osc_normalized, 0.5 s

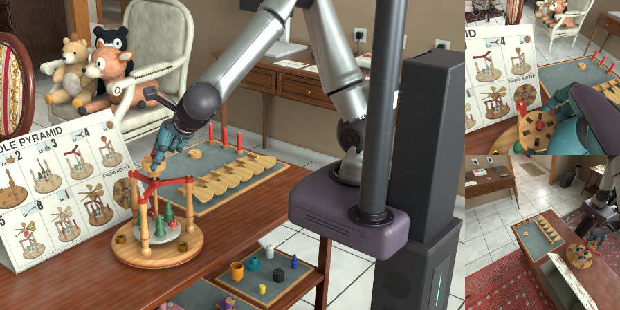R 466 282 237, 30 35 -89, 75 -66 0, 38, tips 14 11 124, 15 82 125, 6 45 63, -10 43 56, -22 42 51. Base. Camera -508 1060 790, 62 -67 -40, -73 -68 1

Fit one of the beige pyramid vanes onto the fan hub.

[-0.001, 0.000, 0.006, 0.000, 0.000, 0.000, -0.06, -0.001, -0.046, 0.000, -0.001, 0.052, 0.000, 0.000, -0.002, 0.059, 0.002, -0.017, 0.048, 0.002, -0.019, 0.042, 0.000, 0.000, 0.000]
